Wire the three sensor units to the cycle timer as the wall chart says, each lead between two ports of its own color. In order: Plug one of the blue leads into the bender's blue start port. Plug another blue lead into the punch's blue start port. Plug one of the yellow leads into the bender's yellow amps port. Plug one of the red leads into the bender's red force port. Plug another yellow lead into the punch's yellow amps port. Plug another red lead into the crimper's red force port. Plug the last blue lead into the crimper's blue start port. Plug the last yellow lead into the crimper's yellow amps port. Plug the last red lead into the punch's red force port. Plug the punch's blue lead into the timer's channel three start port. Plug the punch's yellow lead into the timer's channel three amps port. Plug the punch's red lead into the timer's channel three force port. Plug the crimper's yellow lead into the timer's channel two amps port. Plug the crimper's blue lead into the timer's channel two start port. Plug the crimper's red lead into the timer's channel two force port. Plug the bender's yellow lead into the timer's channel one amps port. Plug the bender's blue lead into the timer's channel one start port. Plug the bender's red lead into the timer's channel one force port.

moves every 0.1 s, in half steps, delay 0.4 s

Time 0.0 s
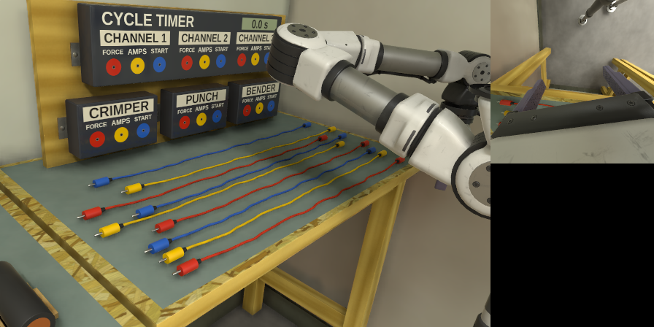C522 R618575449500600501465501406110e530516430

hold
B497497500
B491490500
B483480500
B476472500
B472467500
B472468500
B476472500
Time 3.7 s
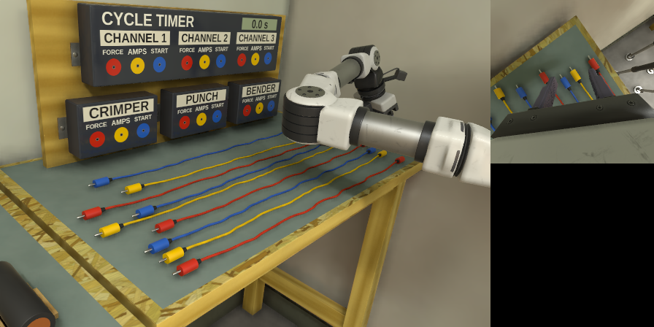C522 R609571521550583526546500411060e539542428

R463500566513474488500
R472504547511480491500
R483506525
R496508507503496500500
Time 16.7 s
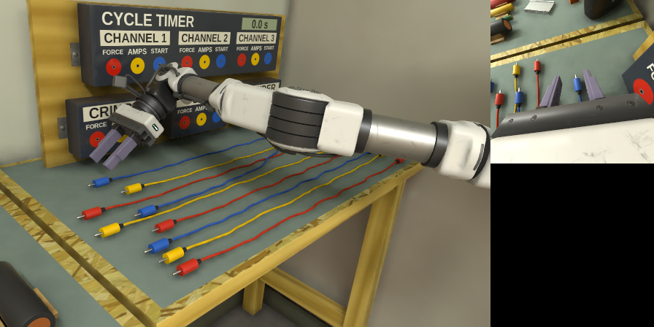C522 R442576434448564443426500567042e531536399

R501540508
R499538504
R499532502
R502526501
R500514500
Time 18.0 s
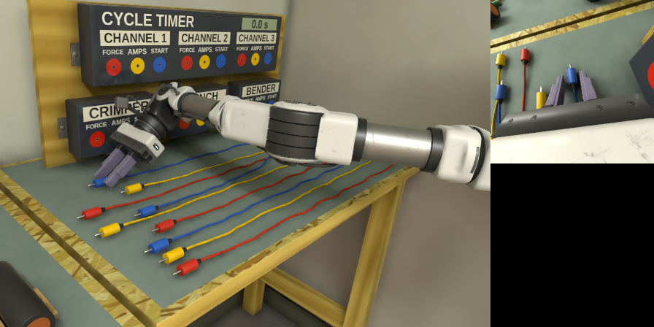C522 R442587436449564443425500567025e531542402

R503480500500502500500
R507456504500506500500
R521434510501518498500
R534426519501528498500
R544432528501534498500
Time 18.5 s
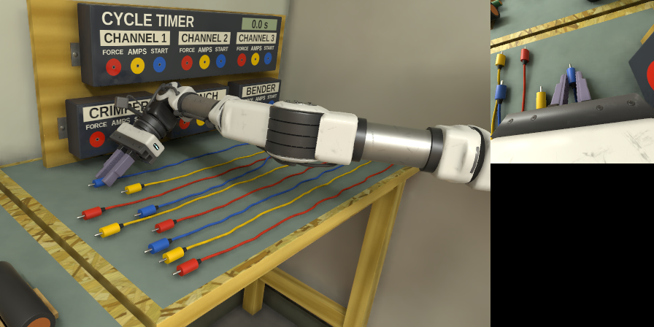C522 R442587436449564443426500567015e531542402

R548446539500536500500
R552462550498538499500
R555476562500538497500
R557486568501536498500
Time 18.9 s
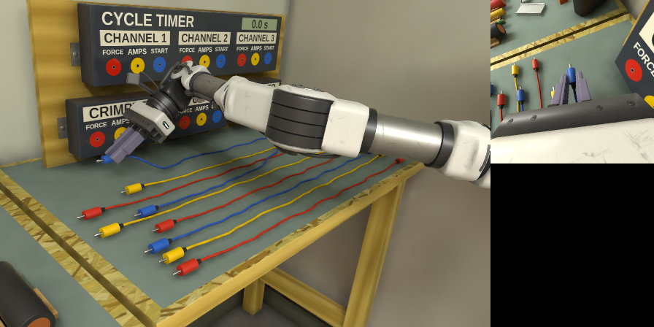C522 R447573439440564452437499578015e530534393

R559494573500536500500
R559498575500536500500
R562502578501538498500
R563504579501538498500
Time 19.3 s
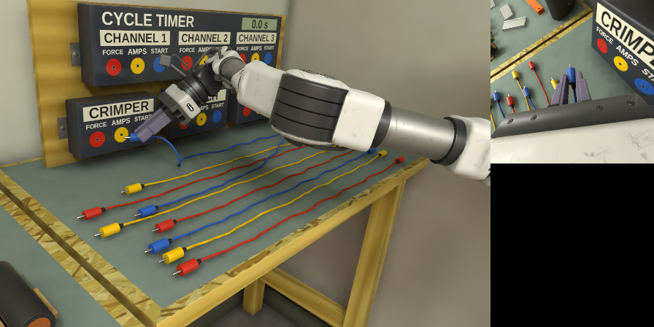C522 R459565450429564470461500592015e531527384

R563504579500538500500
R562504581500538500500
R565504581501538498500
R565504581501536498500
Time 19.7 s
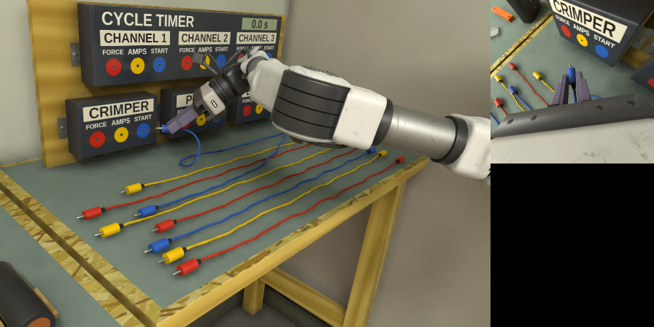C522 R472565467424564491488500599015e531526383

R566504579500536500500
R566504579500538500500
R566504579500538500500
R563506579500538500500
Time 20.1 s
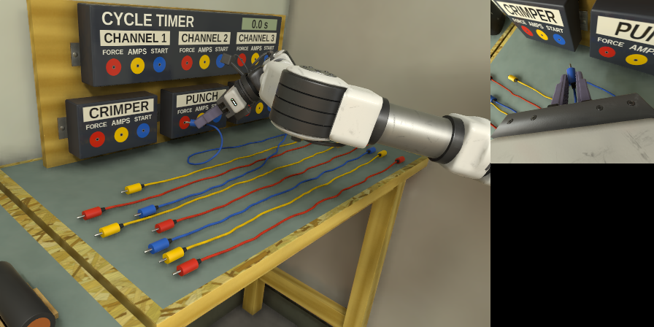C522 R486565484424564513516500599015e531527386

R558508577501538498500
R532518570501536498500
R501528562500534500500
R482526548500524500500
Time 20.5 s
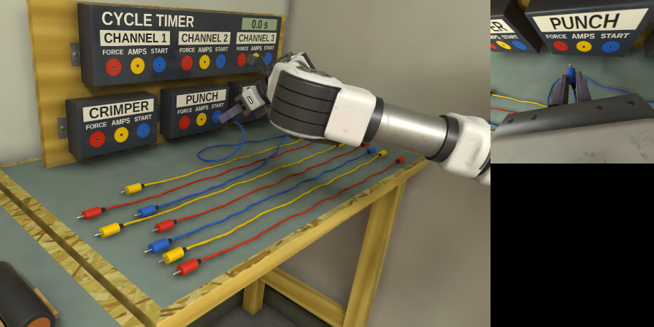C522 R501566501430564533542500591015e531528392

R474516533500514500500
R479506518
R488502511
hold
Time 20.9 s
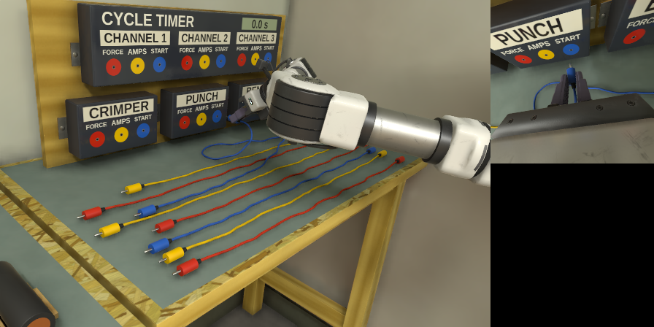C522 R505570516441564549564500577015e531532397

hold
R498500499
hold
hold
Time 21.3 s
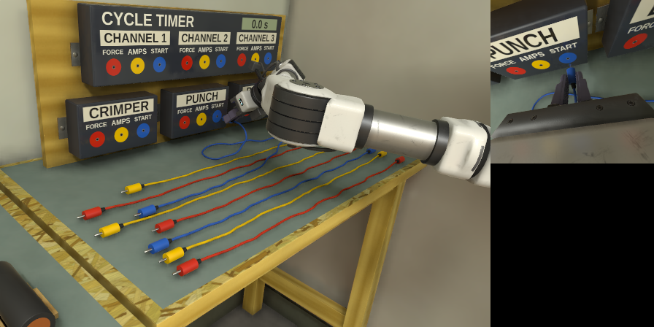C522 R502572520443564551567500574015e531534399

hold
hold
hold
R495500503
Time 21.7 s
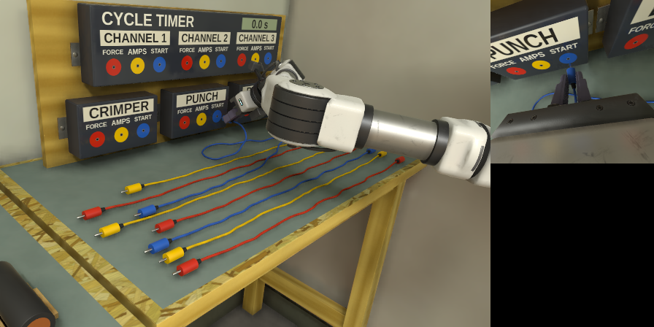C522 R502572519443564551567500574015e531534400

R488502508
R485502511
R485500514
R484498515
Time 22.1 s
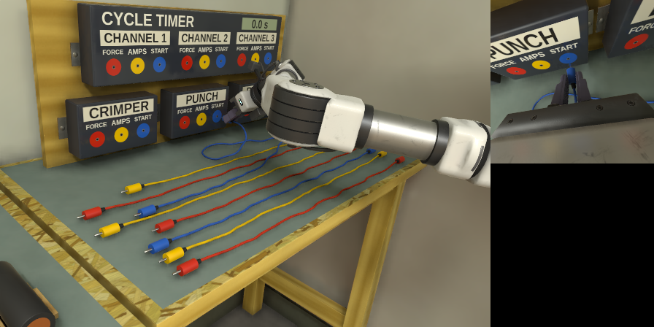C522 R501572520443564551567500574015e531534400

R479500518
R477500520503500503500
R477500520
R483498517
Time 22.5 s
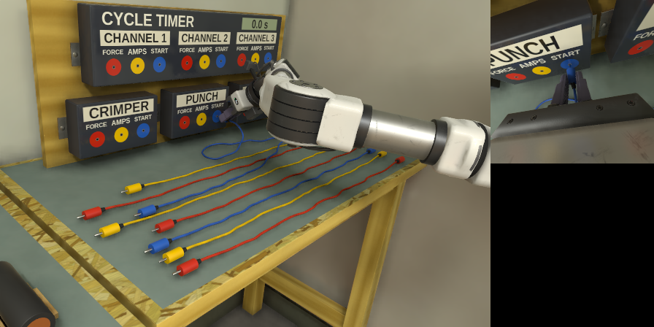C522 R498572522443564551567500574015e531534402

R484498515
R493500508
R501500498503502503500
R504500498502502501500
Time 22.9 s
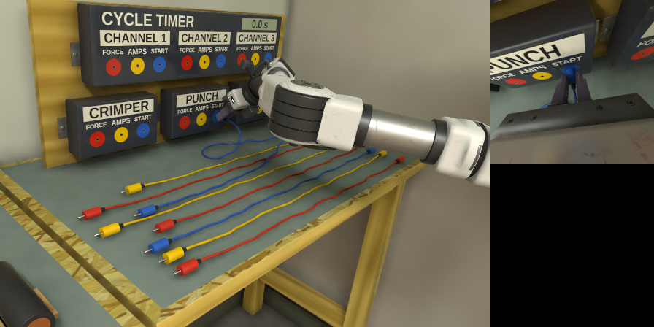C522 R496572524443565551567500575016e532535404

hold
hold
R503500500500500500511
hold
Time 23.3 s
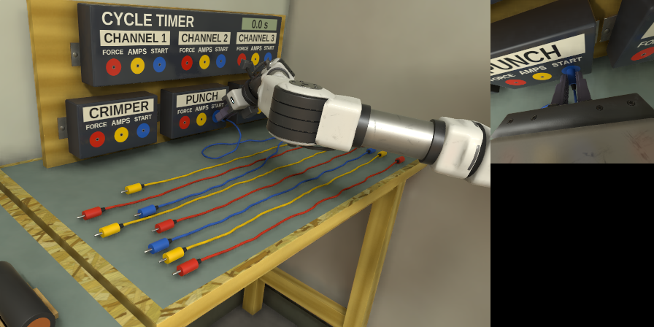C522 R496572524443564551567500574015e531535404

hold
hold
R501498498500500500516
R512490489
R525478477e498476477
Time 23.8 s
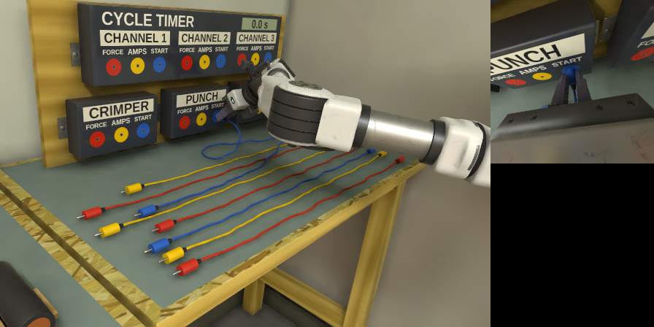C522 R496572524443564551567500575021e531535404

R546468474500506500500e498474469
R570464481498516499500e499474470
R577474506498524499500
R574486533500532500500
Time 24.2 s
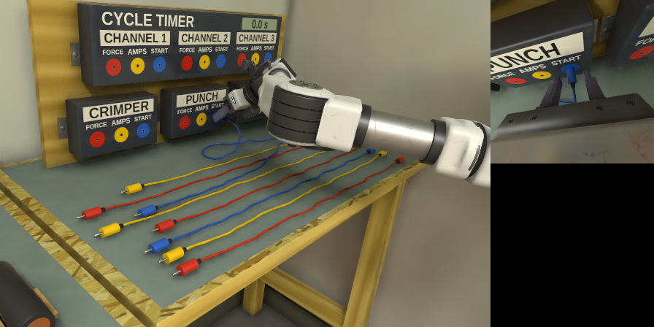C522 R498571523443564551567500574042e531535403

R571498549501538498500
R569500552500538497500
R567500554500538500500
R570500553500538500500
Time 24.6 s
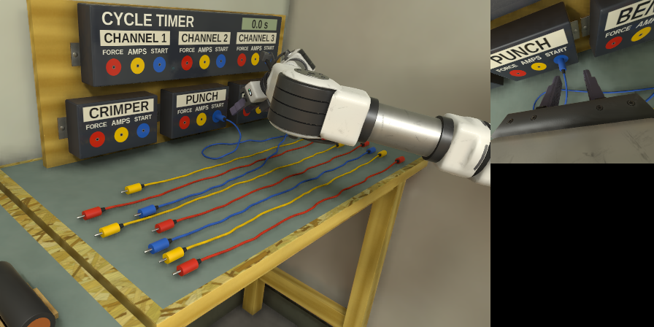C522 R511565520448564557574500567042e531529397

R570500551500538500500
R568498549501538498500
R568500549501540498500
R568500549500538500500
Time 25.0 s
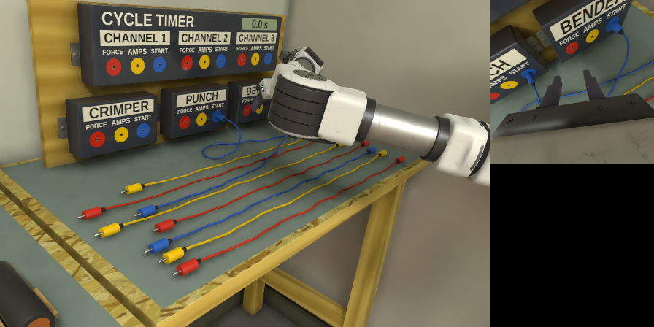C522 R526564531466564569590500544042e532531402

R571500549500538500500
R571500549500538500500
R568500546500538500500
R570502545500538500500
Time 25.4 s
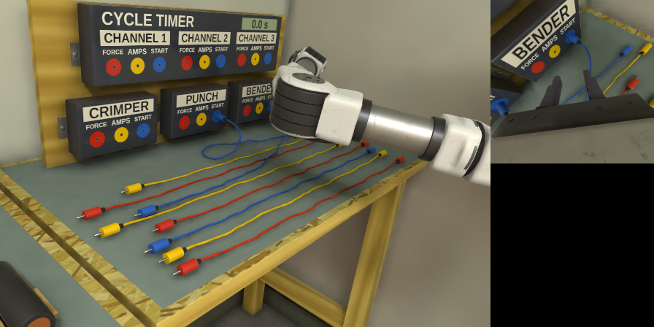C522 R541564541487564576599500517042e533533409

R568504544500538500500
R568506544500538500500
R567510542500538500500
R566512540500538500500
